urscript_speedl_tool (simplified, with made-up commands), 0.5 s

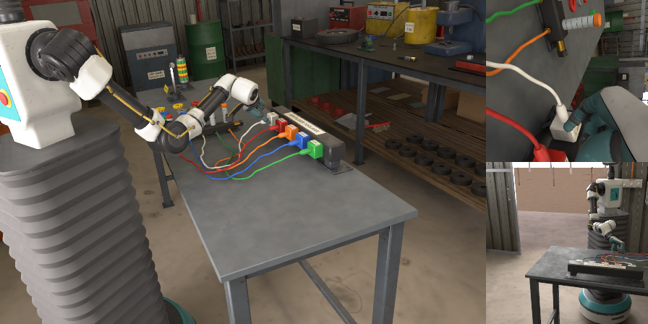R 32 499 1353, 58 76 29, -44 0 90, 26, tips 16 19 124, 15 76 126, 6 44 72, -10 41 63, -22 40 57. Base. Camera 1474, -4 44 89, 100 9 0

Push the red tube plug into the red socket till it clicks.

speedl(in_tool([0.018, 0.010, -0.128, 0.00, 0.00, 0.00]), a=5)
rq_move(186)
set_thumb([0.000, 0.000, 0.000])
set_index([0.000, 0.000, 0.000])
set_middle([0.000, 0.000, 0.000])
set_ring([0.000, -0.003, 0.005])
set_little([0.002, -0.001, 0.003])
set_base([0.000, 0.000, 0.000])
